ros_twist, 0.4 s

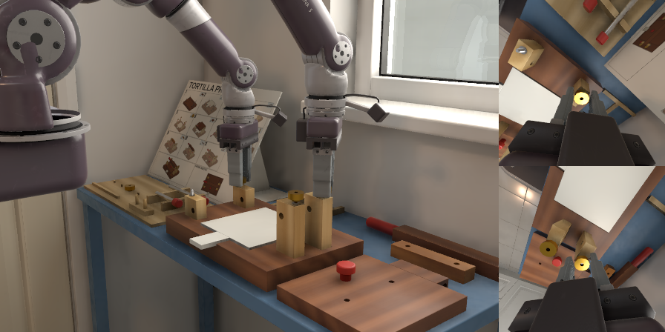R 519 -215 148, 0 0 -100, 77 64 0, 32. L 550 72 98, 0 0 -100, 87 50 0, 32. Base. Camera -123 -876 409, 58 78 -24, 80 -59 -1

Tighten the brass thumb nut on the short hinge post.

right_twist: {linear: {x: 0.000, y: 0.000, z: 0.000}, angular: {x: 0.00, y: 0.01, z: 1.02}}
right_gripper: {position: 0.004}
left_twist: {linear: {x: 0.000, y: -0.001, z: 0.000}, angular: {x: 0.00, y: 0.01, z: 1.01}}
left_gripper: {position: 0.003}
cmd_vel: {linear: {x: 0.000, y: 0.000}, angular: {z: 0.000}}
